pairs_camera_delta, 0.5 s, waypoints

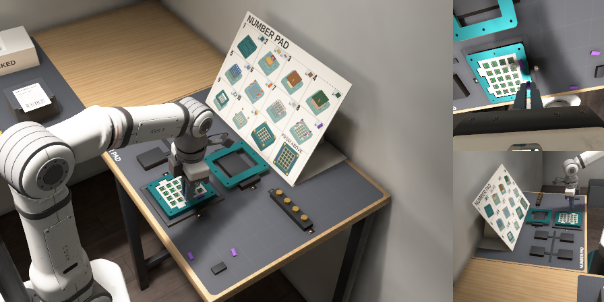R -92 99 1230, -10 76 65, 45 61 -65, 7. Camera 985, 0 -73 -69

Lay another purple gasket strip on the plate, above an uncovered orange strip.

position x=-14 y=+14 z=+11 rotation rx=+0.8 ry=-4.7 rz=-5.5 grip=-7
